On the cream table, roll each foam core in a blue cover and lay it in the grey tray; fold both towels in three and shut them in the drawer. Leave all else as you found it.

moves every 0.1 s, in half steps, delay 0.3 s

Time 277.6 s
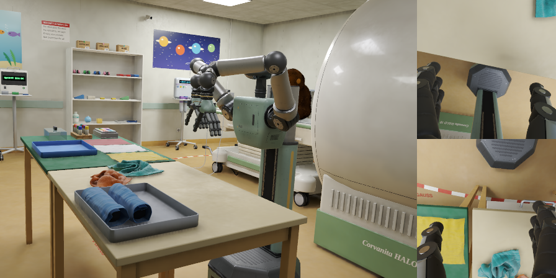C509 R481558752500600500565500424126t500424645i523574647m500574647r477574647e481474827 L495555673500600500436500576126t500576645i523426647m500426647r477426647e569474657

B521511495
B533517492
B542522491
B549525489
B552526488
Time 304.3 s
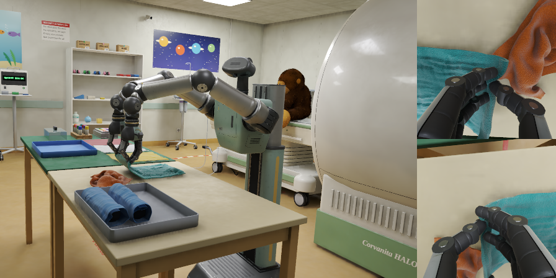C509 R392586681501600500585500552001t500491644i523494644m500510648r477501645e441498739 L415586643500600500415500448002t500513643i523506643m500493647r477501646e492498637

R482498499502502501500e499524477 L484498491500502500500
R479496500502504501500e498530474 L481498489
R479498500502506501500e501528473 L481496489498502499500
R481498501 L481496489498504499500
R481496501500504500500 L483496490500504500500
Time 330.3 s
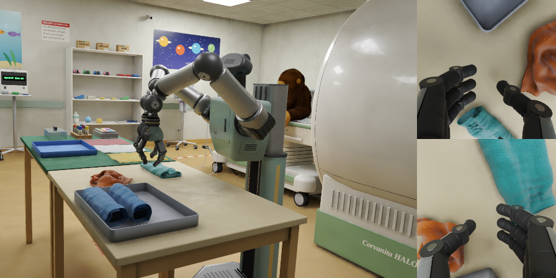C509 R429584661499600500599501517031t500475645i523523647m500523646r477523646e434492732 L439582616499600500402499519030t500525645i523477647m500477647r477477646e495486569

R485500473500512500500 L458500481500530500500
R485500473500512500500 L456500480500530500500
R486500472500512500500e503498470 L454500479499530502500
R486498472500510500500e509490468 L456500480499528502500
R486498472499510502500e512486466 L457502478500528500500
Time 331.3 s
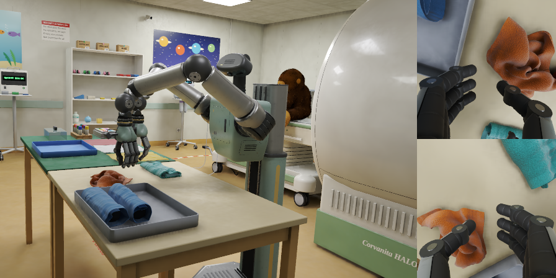C509 R420584646500600500600500495031t500475645i523523647m500523646r477523646e435490716 L415582605501600500427500569030t500525645i523477647m500477647r477477646e485488582

R486506467497510501500 L451510477500530500500
R487506470499510502500 L454510479499528502500
R494504483 L470506488499518502500
hold
R502498501
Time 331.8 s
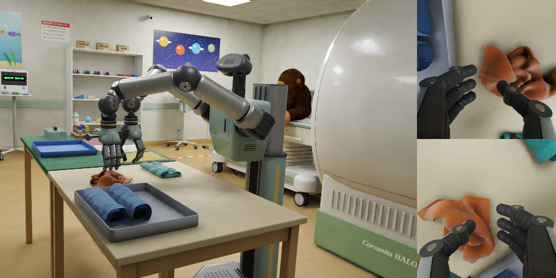C509 R415585637500600500599500485031t500475645i523523647m500523646r477523646e435493707 L400584598501600500449500586030t500525645i523477647m500477647r477477646e476498589

hold
hold
hold
R504520505 L506522501500506500500e494520490
R506540510 L511544504500514500500e494530478
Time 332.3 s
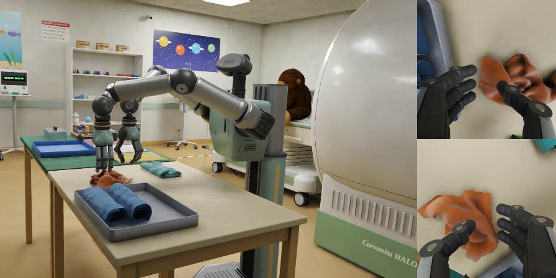C509 R413586635500600500598500482031t500475645i523523647m500523647r477523646e435494704 L396585597500600500456500590030t500525645i523477647m500477647r477477646e474500593

R504546509 L513550505500516500500e491534479
R502542508500502500500 L510544506500514500500
R502536505 L507538504500512500500
R502530505 L507530504500510500500
R500526504 L505526503500506500500e492526493
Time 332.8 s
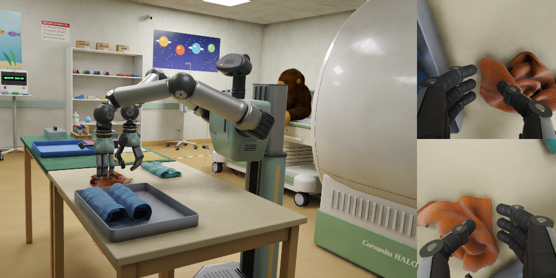C509 R414594636500600500598500482031t500475645i523523647m500523646r477523646e433497705 L398594597500600500464500593030t500525645i523477647m500477647r477477646e473504589

R498524503 L503524504e492530493
R496518500 L503520502
R497516501 L503516502
R497512501 L503516504t500501500
R496510503 L501518503
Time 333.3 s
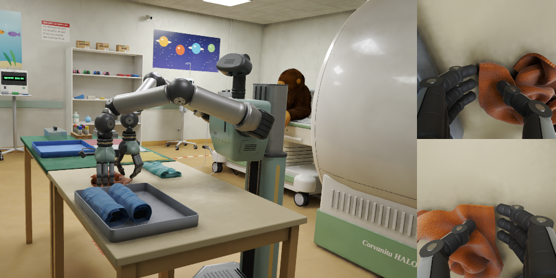C509 R413602637500600500598500481031t500475645i523523647m500523646r477523646e430502705 L398602598500600500470500595030t500524645i523477647m500477647r477477646e472510586

R497508501 L502518501
R496506500 L504516500t500503501
L504514500t500504502
Rm500499500 Lt500505502
hold
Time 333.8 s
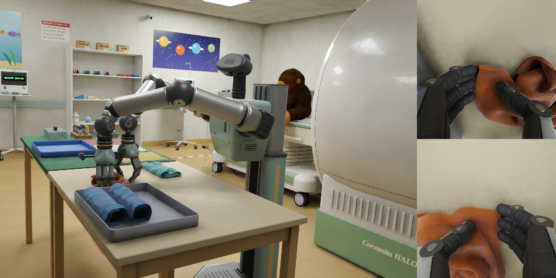C509 R412605637500600500598500482031t500475645i523523647m500523646r477523646e429505704 L398603598500600501470499595028t500522644i523477647m500477647r477477646e471511586

Rt500500501
L504514500498500499500t500506503
L504512500506500501500
L505508498511500504500t500507503
L505506498516500504500
L504504500518500505500
L504502500518500505500t500506502
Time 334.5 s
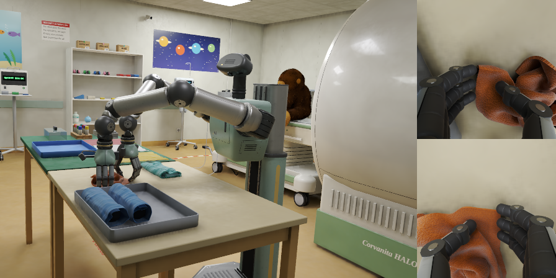C509 R412606637500600500598500482030t500476645i523523647m500523646r477523646e429505704 L398604598499600504470496595028t500522644i523477647m500477647r477477646e472512583

L504500500516500504500
Rt500499500 L503498502510500503500
Rr500501501 Lt500502500
Rm500500501 Lt500501500
Rt500498500 L502500501500500500500t500499500
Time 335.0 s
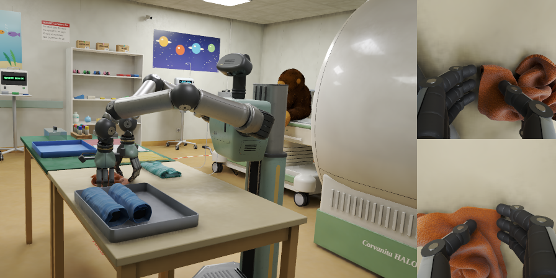C509 R412606637500600500598500482029t500476645i523523647m500523646r477523646e429505704 L398604597494598520471479593033t500528646i523477647m500477647r477477646e477514572

Rt500501500i500498500m500499500r500498500 L502500501t500496499i500502500m500502500r500501500
Rt500505500i500495500m500495500r500495500 Lt500492499i500505500m500505500r500504500
Rm500494500r500494500 Lt500492499
Ri500495500r500494500 Lt500493499i500505500m500505500r500504500
Rt500505500i500495500m500494500r500494500 L503500499t500493499i500505500m500505500r500504500
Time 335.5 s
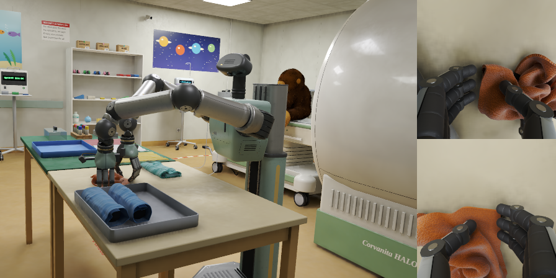C509 R412605637500600500598500482029t500476645i523523647m500523647r477523647e429505704 L398603598493597521471478593034t500528646i523477647m500477647r477477646e477514571

Rt500505500i500495500m500494500r500494500 Lt500493499i500505500m500505500r500504500
Rt500505500i500495500m500494500r500494500 Li500505500m500505500r500504500
Rt500505500i500495500m500494500r500494500 Lt500495500i500505500m500505500r500504500
Rt500505500i500495500m500494500r500494500 Lt500495500i500505500m500505500r500504500
Rt500505500i500495500m500494500r500494500 Lt500495500i500505500m500506500r500504500
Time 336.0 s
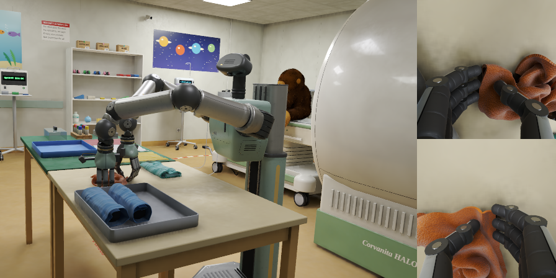C509 R412605637500600500598500482016t500482645i523516647m500515647r477515647e429505704 L398604597493597521471478593017t500519645i523484647m500484647r477483646e477514571

Rt500505500i500495500m500494499r500494499 Lt500495500i500505500m500506500r500505500
Rt500506500i500495500m500493499r500493499 Lt500495500i500505500m500506499r500505500
Rt500502499i500495500m500493499r500494499 Lt500495500i500505500m500507499r500505500
Rt500501499i500495500m500493499r500494500 Lt500494500i500506500m500506500r500505500
Ri500494500m500498499 Lt500494500i500506500m500506500r500505500
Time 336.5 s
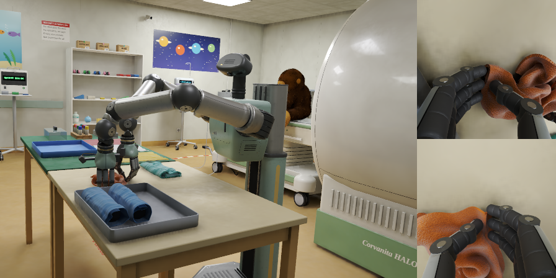C509 R412605637500600500598500482005t500486646i523509647m500509648r477507647e429505704 L399604597493597521471478593005t500513645i523491647m500490647r477489646e477514571

Rt500507498i500498499m500496498r500498499 Lt500493499m500507499r500505500
Rt500512496i500497498m500493497r500496497 Lt500493499r500505500
Rt500516494i500495497m500490496r500494496 Lt500495498i500503499r500502500
Rt500517493i500495497r500493496 Lt500490495i500505498m500509496r500504498
Rt500516493 Lt500485493i500507497m500512495r500507497
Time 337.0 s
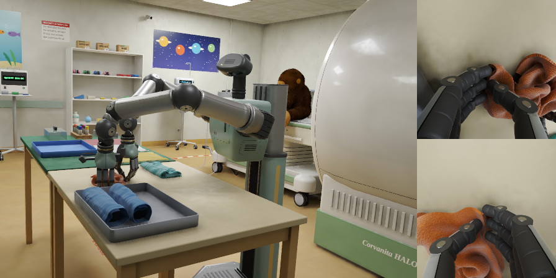C509 R412605637500600500598500482004t500485646i523503647m500507648r477503648e429505704 L399603597493597521471478593000t500508646i523498647m500494649r477495647e477514571

Lt500485492r500507496
Li500504498m500513494
Lr500503498
hold
Rr500497499 L503498499t500488494
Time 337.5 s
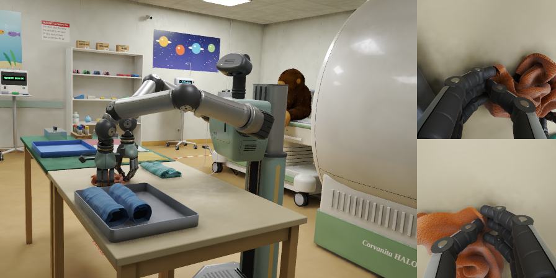C509 R412605637500600500598500482002t500487646i523501645m500507648r477499645e429505704 L398603598493597521471478593000t500505645i523505645m500493649r477501645e477514571

hold
hold
L503500499
hold
hold
L502498501
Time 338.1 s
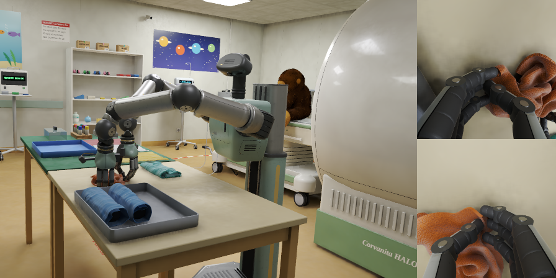C509 R412605637500600500598500482002t500487646i523501645m500507648r477499645e429505704 L399604597493597521471478593000t500503644i523506644m500492649r477503643e478514571

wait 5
L501498503
hold
hold
hold
R503494502 L502488501498498499500
R503484502 L503478502495494497500
R503476502 L503472502492492498500
R504474500 L503474502492494498500
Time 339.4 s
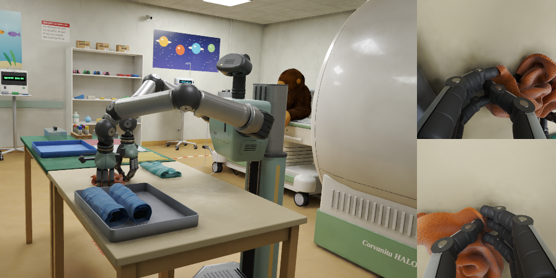C509 R412605637500600500598500482002t500487646i523501645m500507648r477499645e429505704 L398604597493597521471478593000t500503644i523506644m500492649r477503643e477514571

R503474499 L502472501492494498500
R502478501 L502474501490492497500
R502478501 L502474501490492497500
R503476499 L502476501493494496500t500503501i500490503m500504497r500493503
R503484499 L504486500
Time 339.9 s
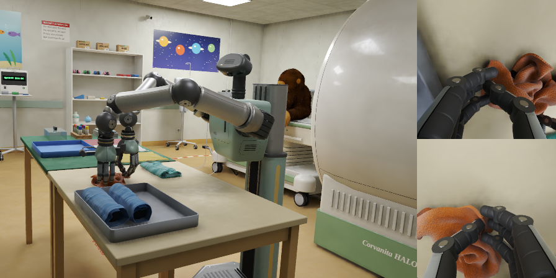C509 R412600637500600500598500482002t500489645i523500645m500508648r477497644e430502705 L399597597494599515465484592000t500503644i523506644m500492650r477503643e477509574

L504494500i500491502
Lt500499500
Lt500498499i500499500m500505498
hold
hold
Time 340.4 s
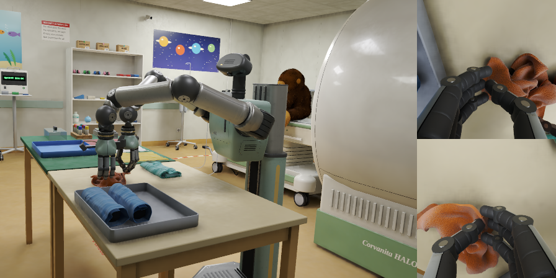C509 R412596637500600500598500482002t500489645i523500645m500508648r477497644e431500705 L399593597496599510460489591000t500506645i523498647m500492648r477497646e476506578

Lt500498499
hold
hold
Lm500504498
hold
hold
Lr500501500
hold
hold
L502498501t500499499
hold
hold
Lt500498499i500501500
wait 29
R502480501 L508492498497494498500t500499499
R502462501e513478498 L513484493495488497500t500505500i500494500m500498499r500494500
R503456502 L518478492494484499500t500515500i500486500m500490499r500485500
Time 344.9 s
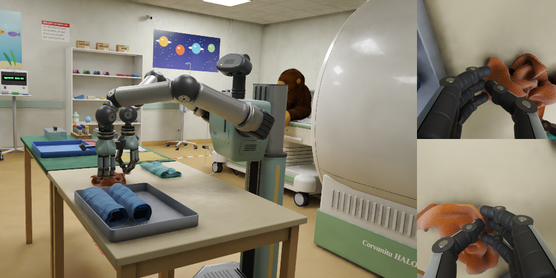C509 R412596637500600500598500482002t500489645i523500645m500508648r477497644e431500705 L399593597496599510461489591000t500506645i523497646m500492648r477497646e476506578

R503456502 L518478492495484497500t500518500i500484500m500483500r500484500
R502456501 L517480489493486496500t500519500i500481500m500484499r500485500
R501458503 L517482491493486496500t500512500r500487500
R501458503 L518482492493486496500
R502456501 L521480491495486497500m500498500
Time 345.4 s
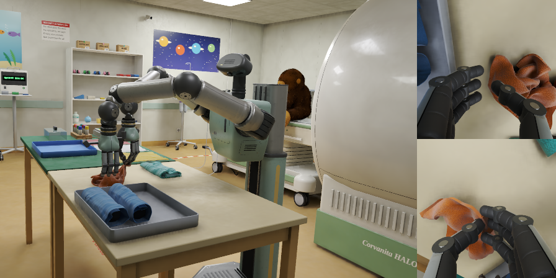C509 R412586637500600500598500482002t500489645i523500645m500508648r477497644e434495706 L402589595498600505450494586020t500519645i523485646m500481647r477484646e478504578

R503456499501500503500 L522480489497484498500t500501500e509482500
R504458500e524468493 L520482488498482499500e511482497
R505456503502500505500e532460495 L520482488500480500500
R504456505e527468497 L523482488500482500500
R506458506502498505500e522478498 L526482487500482500500e516486488
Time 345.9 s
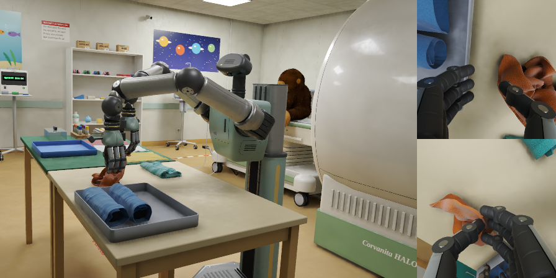C509 R412575637499600500598501481002t500489645i523500645m500508648r477497644e437489706 L407584592500600500438500578036t500528645i523474646m500474646r477474646e480500578

R503458506e519480499 L525482489500482500500e517480494
R505458507500500504500 L525482489500482500500e517484491
R505456507502502505500 L525482489500482500500
R507458508502500505500e527474497 L526484487500480500500
R508462507e531470497 L525484489500482500500
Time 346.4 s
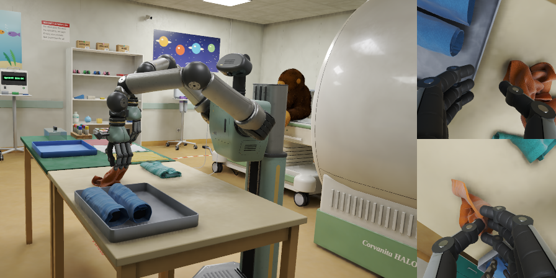C509 R413563638495600501598505482002t500489645i523500645m500508648r477497644e445480706 L413579588500600500425500566036t500528645i523474646m500474646r477474646e486495573

R504476505501500503500 L516488493e507490499
R503490504
L501500503
hold
hold
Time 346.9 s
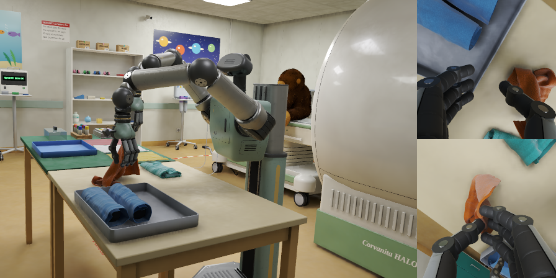C509 R414555639491600502598509482002t500489645i523500644m500508648r477497644e451474707 L418576585499600500417499556036t500528645i523474646m500474646r477474646e491492569

hold
hold
L503498502500498500500
hold
hold
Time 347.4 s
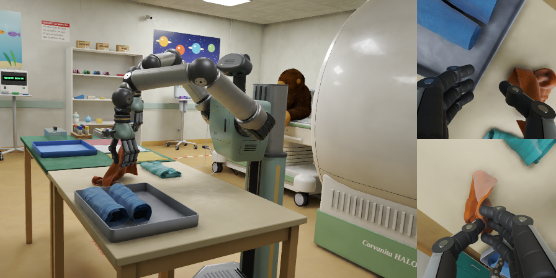C509 R414555639491600502598509482002t500489645i523500644m500508648r477497644e451474707 L418576585500600500417500556036t500528645i523474646m500474646r477474646e491491569

hold
hold
hold
hold
hold
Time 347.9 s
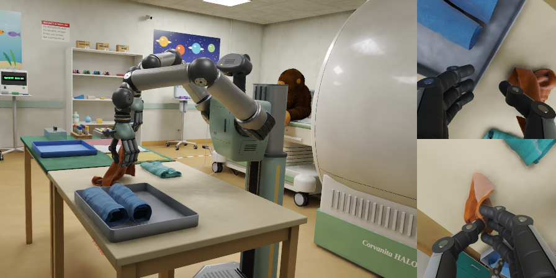C509 R414555639491600502598509482002t500489645i523500644m500508648r477497644e451474707 L418576585500600500416500555036t500528645i523474646m500474646r477474646e491491569

hold
hold
hold
hold
hold
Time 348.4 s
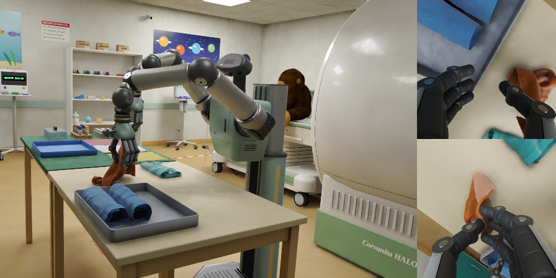C509 R414555639491600502598509482002t500489645i523500644m500508648r477497644e451474707 L418576585500600500416500555036t500528645i523474646m500474646r477474646e491491569

hold
hold
hold
hold
hold
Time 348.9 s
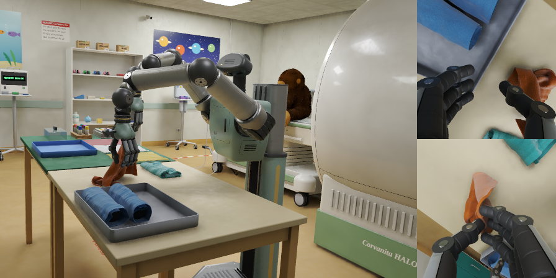C509 R414555639491600502598509482002t500489645i523500644m500508648r477497644e451474707 L418576585500600500416500555036t500528645i523474646m500474646r477474646e491491569

hold
hold
hold
hold
hold
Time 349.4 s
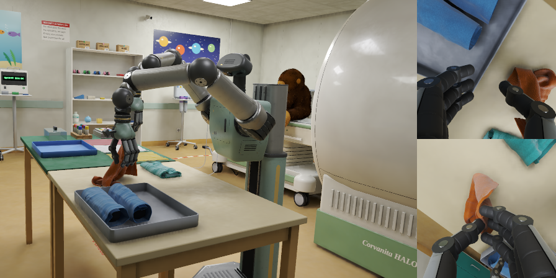C509 R414555639491600502598509482002t500489645i523500644m500508648r477497644e451474707 L418576585500600500416500555036t500528645i523474646m500474646r477474646e491491569

hold
hold
hold
hold
hold
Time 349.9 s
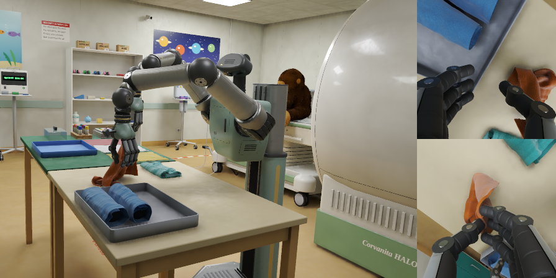C509 R414555639491600502598509482002t500489645i523500644m500508648r477497644e451474707 L418576585500600500416500555036t500528645i523474646m500474646r477474646e491491569

hold
hold
hold
hold
hold
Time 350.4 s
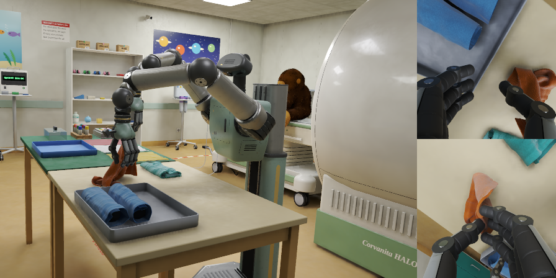C509 R414555639491600502598509482002t500489645i523500644m500508648r477497644e451474707 L418576585500600500416500555036t500528645i523474646m500474646r477474646e491491569

R501494507500490500500 L513496501500492500500
R498490515500478500500 L522496501500484500500
R499488518499474502500 L527494501500482500500
R498488520499474502500 L528494504498482499500e514492492
R496492520500474500500m500488495 L528494504498482499500e516486495
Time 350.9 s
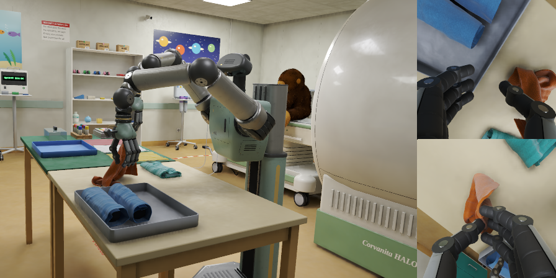C509 R413554640491600502599509487002t500489645i523500644m500508648r477497644e452473707 L419576585500600500414500551036t500528645i523474646m500474646r477474646e492491568

R496492520500474500500 L526496503500480500500e516490493
R496492519500476500500 L526498503500480500500
R499492518500474500500 L528498504500482500500
R498494520500474500500 L528496504500482500500
R497494521500474500500 L528496504500482500500
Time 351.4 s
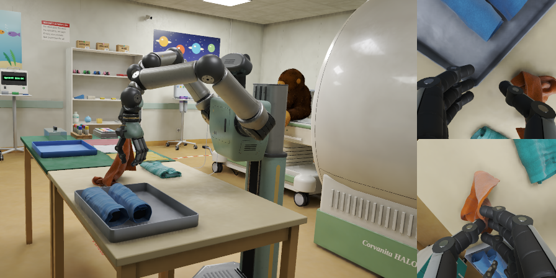C509 R412552645491600499599509511002t500489645i523500644m500509648r477497644e453471713 L426575585500600500406500535036t500528645i523474646m500474646r477474646e497489565

R497496521500474500500 L527496506500482500500
R497498521500476500500 L526496507500482500500e515492494
R497498521500476500500e489508519 L527498508500480500500e516484500
R497498521500474500500 L527498508500480500500e515490497
R496500523500474500500 L528498507500480500500
